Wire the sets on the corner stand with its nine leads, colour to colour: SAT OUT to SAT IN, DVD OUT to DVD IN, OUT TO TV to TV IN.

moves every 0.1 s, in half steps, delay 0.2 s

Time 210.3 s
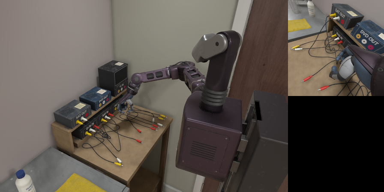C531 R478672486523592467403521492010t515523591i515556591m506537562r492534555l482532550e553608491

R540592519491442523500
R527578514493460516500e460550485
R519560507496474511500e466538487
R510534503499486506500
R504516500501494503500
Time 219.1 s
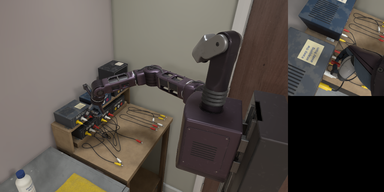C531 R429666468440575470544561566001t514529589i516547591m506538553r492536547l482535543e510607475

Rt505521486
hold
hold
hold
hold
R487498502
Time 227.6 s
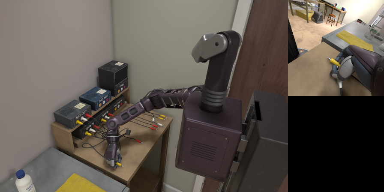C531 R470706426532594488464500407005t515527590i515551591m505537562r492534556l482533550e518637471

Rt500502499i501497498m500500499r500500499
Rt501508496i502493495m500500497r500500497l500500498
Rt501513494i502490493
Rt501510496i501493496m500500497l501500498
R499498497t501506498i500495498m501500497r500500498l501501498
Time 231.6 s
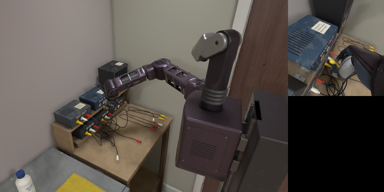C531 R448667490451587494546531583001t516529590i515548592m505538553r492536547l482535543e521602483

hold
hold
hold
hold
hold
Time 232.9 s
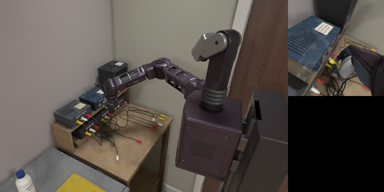C531 R446666491452587492542531585001t516529590i515548592m505538553r492536547l482535543e521601483

hold
hold
R500498500
hold
hold
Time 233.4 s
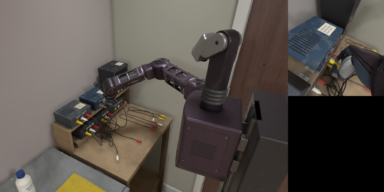C531 R445666492452587491541531586001t516529590i515548592m505538553r492536547l482535543e520601482

hold
hold
R499498497498504499500t501508496i502490493
R498496496499508497500t501511495i503488492
R495496497499508497500
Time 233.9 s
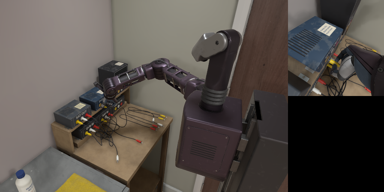C531 R445666492452587492541531586001t515529590i515548592m505538553r492536547l482535543e520601482

R493498500499506497500
R492498502498504499500t502514493i503486491
R489498503500504500500t503516491i504484489
R485498502500506500500t503518490i504482487
R485498502499508497500t504521488i505480485
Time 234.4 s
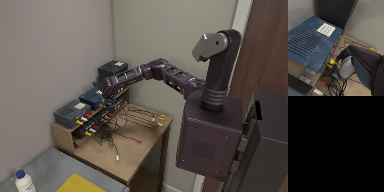C531 R444666492454588493547531583001t514529590i515547591m505538553r492536547l482535543e518601481

R484496504499506497500t505522486i505479483
R484498504500504500500t506523485i506478482
R486498503500502500500i506477481
hold
R490498501
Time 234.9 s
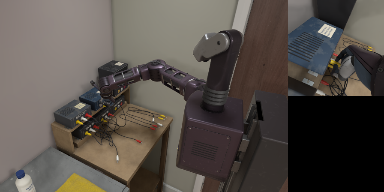C531 R442666493455589495551531580000t513530590i515547592m505538553r492536547l482535543e514602479

hold
hold
hold
R490498501
R487498502e491494495
R486498503e490490494
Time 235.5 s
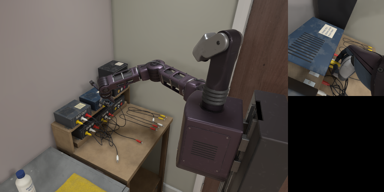C531 R442666493455589495552531580000t513530590i515548592m505538553r492536547l482535543e514602478

R487498502e493490496
R497498498
R505498496
R508498495
hold
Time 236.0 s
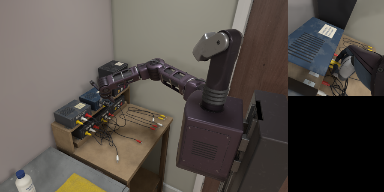C531 R442666493455589495552531580000t513530590i515547592m505538553r492536547l482535543e513600478

hold
hold
hold
R501498498t503513493i503487492
Rt499500500i500499500
Rt500498500i500502500
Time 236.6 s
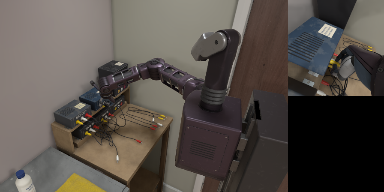C531 R442666493455589495551531580000t515530590i515547592m505538553r492536547l482535543e514600479

Rt500496500i499504500
Rt500493500i499508499m500499502r500500501l500500501
R501498498t500493500m500499506r500500503l500498504
R504492498500498500500t500498500m500498506r500499504l500499503
R509486496500496500500i500501500m500499506r500498506l501499505e506474501
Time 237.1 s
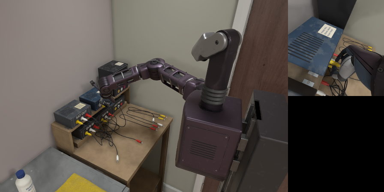C531 R442666493455589495552531580009t514524591i515554592m505537554r492536548l482535543e514600479

R521478492500488500500m500500504e520456510
R532474486500476500500r500499503l500499503
R542476472500456500500
R547484456501438498500m500500501r500500501l500500501
R542494437502418497500r500500501
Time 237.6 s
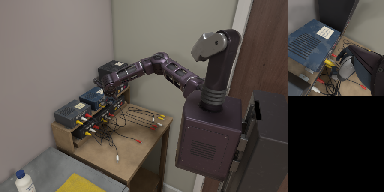C531 R447662491456589489541531586011t514523591i514556592m505536561r492534554l482533549e519594481

R536504419503404495500
R531514409505396496500
R524524405504392498500
R521538406504390498500e510512503
R521550406504390498500e494508499
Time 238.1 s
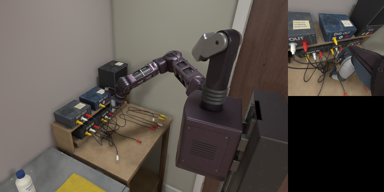C531 R457662472478591464467527590010t514523591i514556592m505536562r492534555l482533550e534594488

R519566409505398499500e480522495
R518582415504408500500
R516594426503420502500
R513594440502436501500e464558486
R510586455502454501500e465552484
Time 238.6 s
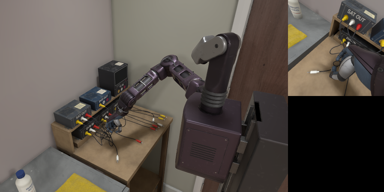C531 R464679449514593465408525531010t514523591i514556592m505536562r492534555l482533550e532599487

R507566472502470501500e476538486
R505540484502484501500e485522491
R502520492
R502508497500498500500
hold
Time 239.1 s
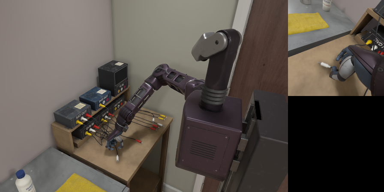C531 R466696441523593473403524500010t514523591i514556592m505536562r492534555l482533550e524610483

hold
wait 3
R503508490498502511500
R509518482494504522500
R514526473492504530500
R513530470491504534500
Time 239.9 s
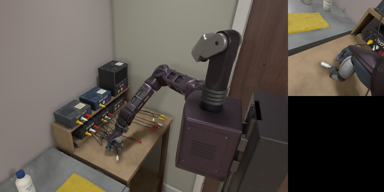C531 R466697440521594472402522500010t514523591i514556592m505536562r492534555l482533550e524611483

R510528480495504525500
R506522490497502512500
R500518496
R499514497499500502500
hold
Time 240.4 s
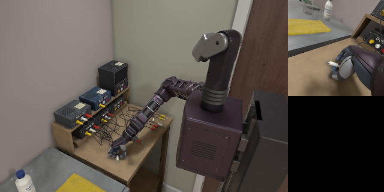C531 R468704435500594466400501502010t514523591i514556592m505536562r492534555l482533550e536627484

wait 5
Ri500499500
R498502499
hold
hold
Rt500505500i500495500
hold
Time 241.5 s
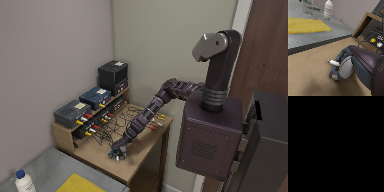C531 R468706435499594466400500502010t515523590i515555591m505536562r492534555l482533550e536629483

Ri501495500
Ri501495500
Ri501495500
Rt500499499i500499499
Rt500505497i501495496m500500498r500500498l500500499
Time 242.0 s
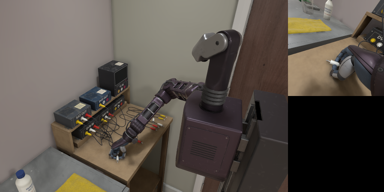C531 R468706435499594466400500502003t515527590i516549592m505536562r492534555l482533550e536629483

Rt501510495i502491494m500500497l501500498
Rt501507497i501493497r500500497
R499496497t501505499i500496499m500500497l501500498
R499492497i499496499r500500498l500500498
R500484500500502500500m500500497r500500498l500500498
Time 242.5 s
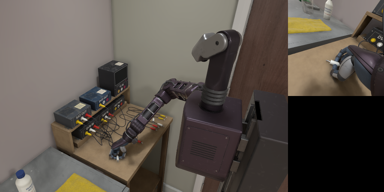C531 R468706435499594466400500502001t515528589i517547591m505536559r492534553l483533548e536629483

R501472503499506497500t501506498i501494498r500500498l500500498
R496452514498514492500
R495432525497524486500t500506498i501493497m500500497r500500498l500501498
R493414543495540481500
R494406557491556476500t500507497i501493496r500501498e521438519
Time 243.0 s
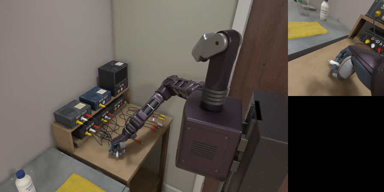C531 R467698437500594465401504509001t515528590i516547592m505536556r492534550l482533545e537625485

R493404575488572477500t501508496i502492495m500501499l500501499e523440516
R491410585490584482500t501510495i502491494e525452513
R491422597491596488500t502511495i502489494m500501499r499501499e523466509
R490434603490602494500t502512494i501488493
R489444608489606498500t502513493i503488492
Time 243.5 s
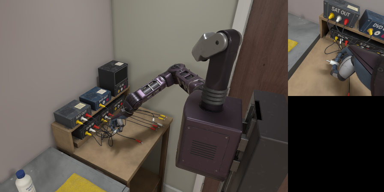C531 R465675455493590458425523562001t515528590i517547592m505537553r492535548l482535543e542610489

R489454608488608500500r500501499
R486470601486602501500
R483484595486594501500e473496495
R477500577487578502500e460494493
R470508561492564502500e452492490
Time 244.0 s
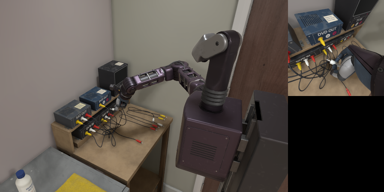C531 R461663483459586469504535594001t515529590i516546591m505538552r491536547l482535543e544607490

R465512542496544502500e453494488
R467512527499528502500
R475510515500516500500
R484508507502508501500t501509496i502491495
R492502502502504501500t500506498i501495498
